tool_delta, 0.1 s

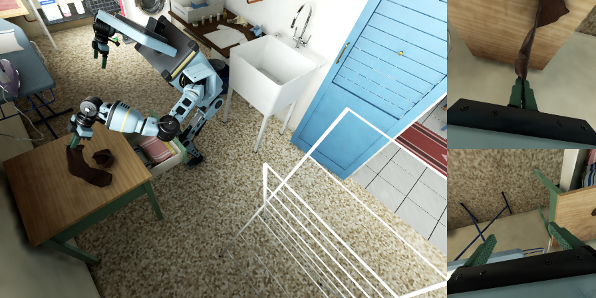R -673 844 1214, -32 91 -26, 63 0 -78, 110. L -573 823 573, -52 75 -41, 62 0 -79, 4. Base. Camera 1806, 8 81 59, 100 -10 0

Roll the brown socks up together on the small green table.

R500500500 L508487510501500501500
